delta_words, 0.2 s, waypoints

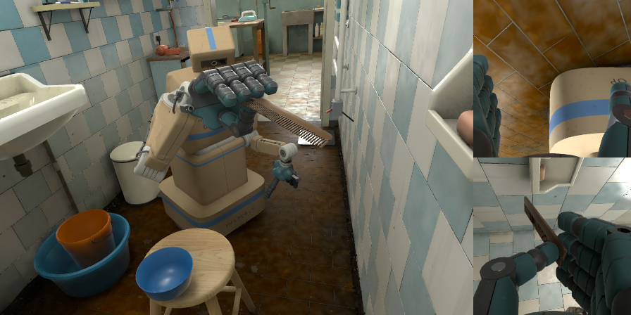R 5 165 506, 51 -18 -84, -9 -98 15, 0, tips 0 -4 174, 43 18 184, 14 18 184, -14 18 184, -43 18 184. L 148 959 1380, -17 97 20, -76 0 -65, 156, tips 0 97 180, 43 -93 183, 14 -93 183, -14 -93 183, -43 -93 183. Camera 1142, -5 47 88, 100 10 0

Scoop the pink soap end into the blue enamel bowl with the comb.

R down 1 tipaway 0 open 1t500516490i500490496m500490496r500490496l500490496 L left 1 down 5 away 1 tipaway 0
